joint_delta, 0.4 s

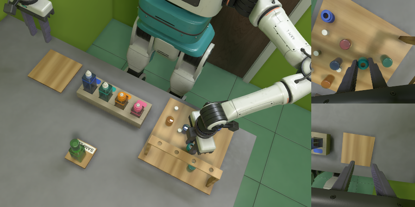R joints 91 64 -79 106 -86 101 -140, 433 -324 188, 0 0 -100, 6 -100 0, 47. L joints 97 57 -113 102 -90 72 -6, 455 309 49, 0 0 -100, 77 64 0, 29. Torso joints 379. Base. Camera 869 256 1008, -46 -13 -88, -49 86 13

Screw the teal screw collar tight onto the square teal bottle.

R503499502499502504500500 L549396517532546534906490 T497 B500500500
